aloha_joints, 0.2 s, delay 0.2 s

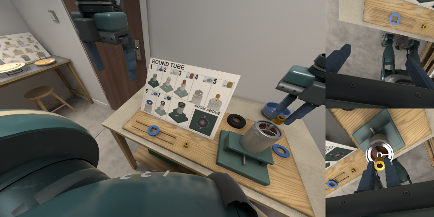R joints 123 41 -105 104 -65 91 -99, 424 -167 1061, 0 0 -100, -35 -94 0, 19. L joints -5 124 38 118 -46 97 -136, 304 284 1150, 0 0 -100, 0 -100 0, 110. Torso joints 351. Base. Camera 103 36 1283, 64 32 -69, 45 -89 0
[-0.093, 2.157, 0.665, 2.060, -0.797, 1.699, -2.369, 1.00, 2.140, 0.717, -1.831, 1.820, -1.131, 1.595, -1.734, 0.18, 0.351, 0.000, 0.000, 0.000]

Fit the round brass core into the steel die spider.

[-0.093, 2.157, 0.665, 2.060, -0.798, 1.699, -2.369, 1.00, 2.122, 0.720, -1.837, 1.835, -1.148, 1.576, -1.725, 0.00, 0.351, 0.000, 0.000, 0.000]
